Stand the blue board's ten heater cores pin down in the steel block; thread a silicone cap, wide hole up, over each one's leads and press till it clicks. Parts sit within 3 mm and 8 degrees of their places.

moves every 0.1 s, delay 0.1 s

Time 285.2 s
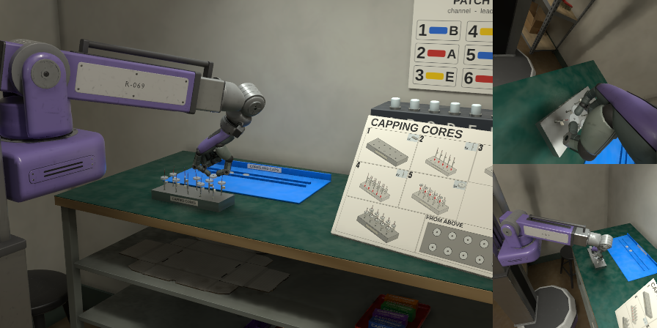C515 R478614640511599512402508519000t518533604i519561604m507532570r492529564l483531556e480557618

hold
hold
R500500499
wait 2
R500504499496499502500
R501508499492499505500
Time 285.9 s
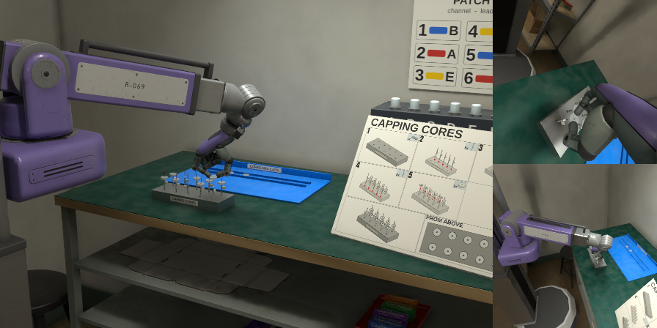C515 R478615640511599512402508519000t518533604i519561604m507532570r492529564l483531556e481558619

R501510499491500507500
R500510499491500506500
R499508499494500504500
R499506499
R500505499
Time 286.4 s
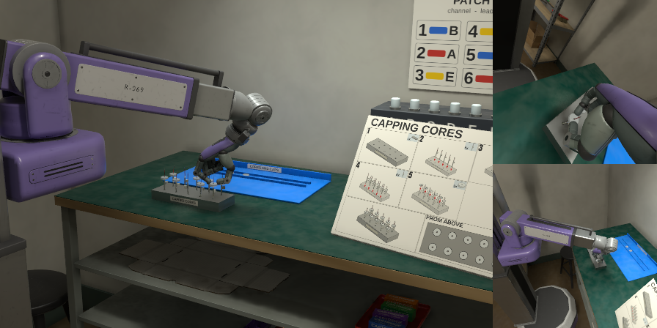C515 R477620639501600498402501518000t518533604i519561604m507532570r492529564l483531556e485564624

R500504499
R500503500
R500502500
R500500500
R500499499
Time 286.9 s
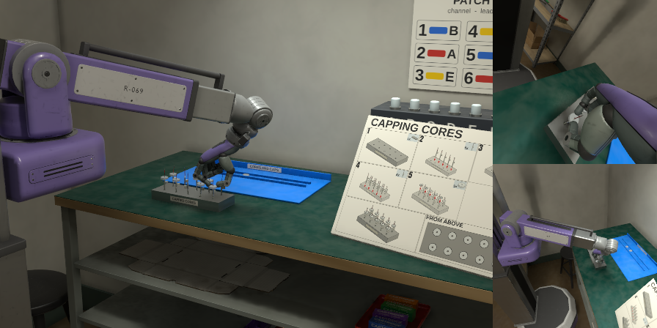C515 R477621639501600498402501518000t518533604i519562604m507532570r492529564l483531556e485565624

hold
hold
hold
R500499500t500503498i500497499r500500499
R500498500t500500499i500501500r500500501
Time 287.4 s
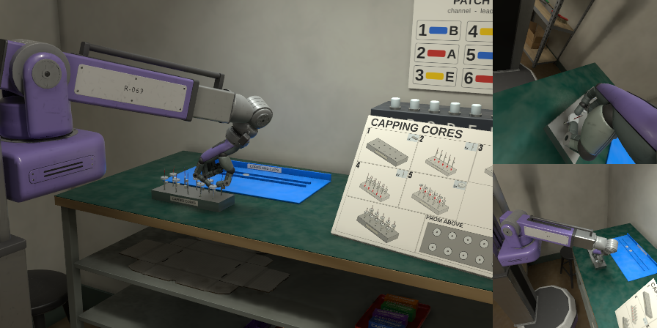C515 R477621639501600498402501518000t518533604i519562604m507532570r492529564l483531556e485564624

Rt500499500r499500500
R500497499i500501500r500500499
R500495499t500497500i500502500m500500503r500500502l500500502
R500491499t500494501i499505501m500502508r500500503l500499505
R500483499t500494500i499506501m500502511r499501509l500499508
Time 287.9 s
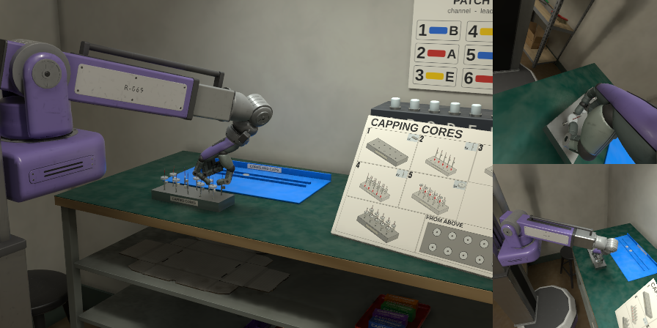C515 R477619639501600498402501518003t518530604i518564604m507532573r492529566l483531558e485562624

R500476500m500502510l500500506
R500477503l500500506
R500482506m500501504r500501503l500500505
R501491511m500501503r500501503
R502499515m500501503r500501503l500501502
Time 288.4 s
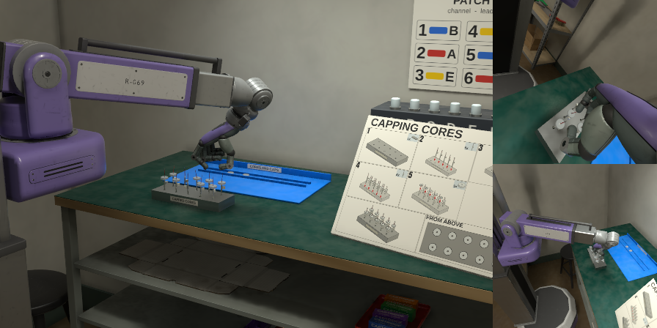C515 R478609642501600498402501518011t518526604i518569605m507535584r491530576l482530567e485555626

R502503517m500501502r500501502l500501502
R502504518m500501502l500501502
R502504518l500501502
R502503518l500501502
R501503518498503498500
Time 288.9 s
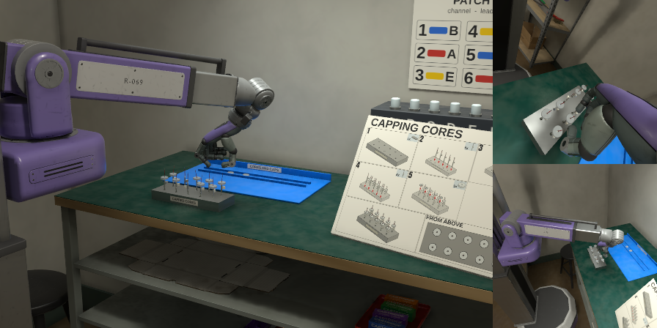C515 R479611652501600498402501518011t518526604i518569605m507536587r491531578l482532569e488557635

R501503518496506497500
R502504518492513494500
R502504518488520490500
R502503518486526487500
R502503518487529486500
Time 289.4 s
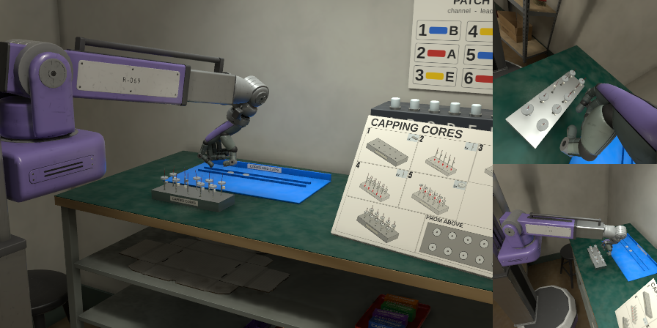C515 R480614661511597478412520543011t518526604i518569605m507536587r491531578l482532570e483556646

R502503518489531485500
R502503518492531485500
R502503517492530487500
R502504517491529491500
R502504518487528495500
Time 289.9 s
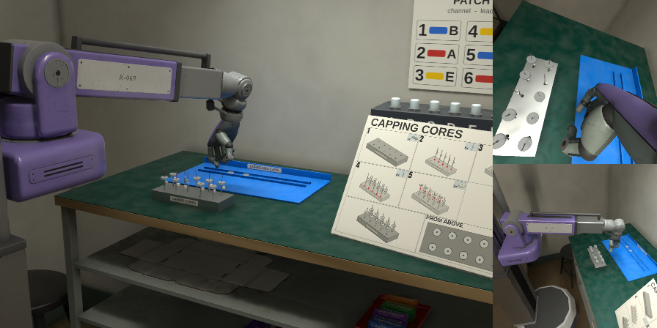C515 R482615670513587452455548575011t518526604i518569605m507536587r491531578l482532570e476555656

R503504517484527498500
R503504517483528497500
R502503517484528496500
R502503517485528493500
R502503517486528491500
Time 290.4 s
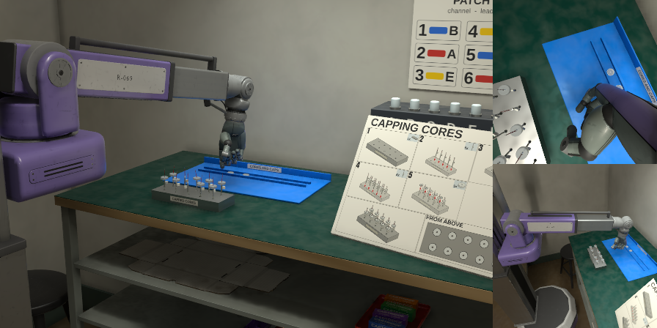C515 R482617679486568428498572569011t518526604i518569605m507536587r491531578l482532570e479559675

R502503517488528488500
R502503517490528486500
R502502517492528484500
R501502517494527483500
R501502516497527481500
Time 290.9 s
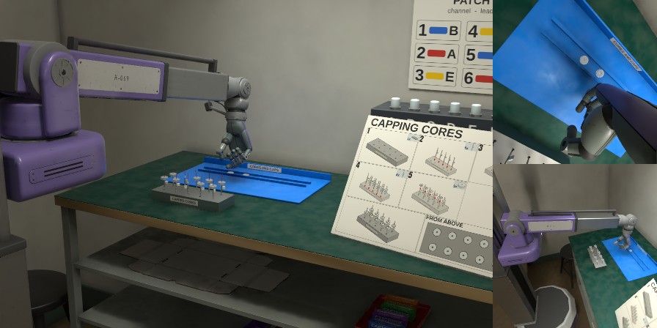C515 R483619689464562430548577543011t518526604i518569605m507536587r491531578l482532570e477562689

R501502517499526480500
R501502517501526479500
R501503517503526479500
R501503516505525479500
R501502516506524479500
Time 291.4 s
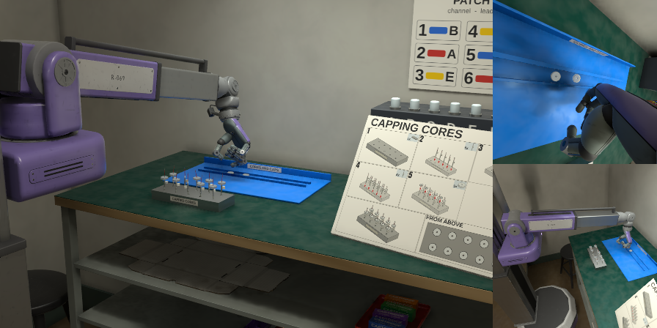C515 R483621699461577450586550510011t518526604i518569605m507536587r491531578l482532570e469563696

R500502517508524479500
R500503517509524479500
R500503517511524479500
R501503517513523479500
R501503517514521480500
